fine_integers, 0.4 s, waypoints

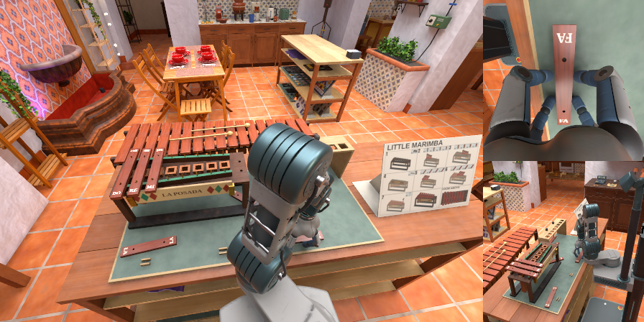R 333 -89 30, 0 0 -100, 70 -71 0, 57, tips 0 -39 158, 37 0 157, 0 37 157, -37 0 157. Base. Head -8 43. Camera 22 152 724, 73 -10 -68, -14 -99 0
33277,-8946,2988,-29033,-11871,17,5687,0,-3894,15803,3722,0,15725,0,3693,15742,-3668,0,15720,0,0,0,-1383,7488

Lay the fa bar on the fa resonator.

33385,-9064,2898,-29086,-11895,-14,4965,0,-3609,15734,3010,0,15726,0,3552,15737,-3588,0,15728,11,0,-3,-1389,7487
